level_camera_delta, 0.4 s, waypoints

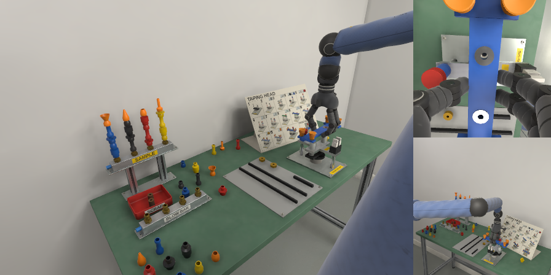R 469 478 973, 0 100 0, 58 0 -81, 32, tips 0 -27 176, 15 27 177, -15 27 178. Base. Camera 1495, -3 44 90, 100 7 0

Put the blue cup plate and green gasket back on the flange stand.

R500507500500499500486t500519493i500486496m500485496 B500500500
